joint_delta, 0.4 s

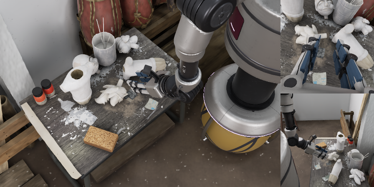R joints -39 94 92 -107 53 3, 461 94 118, 60 -49 -63, -60 -80 6, 39. Torso joints 32. Camera 418 779 1105, 3 -54 -84, -100 -5 0

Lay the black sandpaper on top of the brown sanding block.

R504553415546482499498
